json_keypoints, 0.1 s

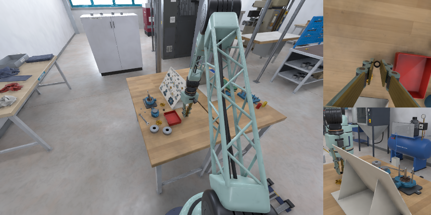R 747 -301 53, 0 2 -100, 0 100 2, 19. Camera 59 182 858, 70 -25 -66, -34 -94 0
{"arm": {"points": [747.1, -302.4, 172.5, 746.7, -320.2, 52.2, 746.8, -280.8, 52.8]}}

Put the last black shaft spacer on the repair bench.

{"arm": {"points": [744.8, -302.8, 148.0, 744.7, -318.5, 27.9, 744.7, -285.7, 28.1]}}
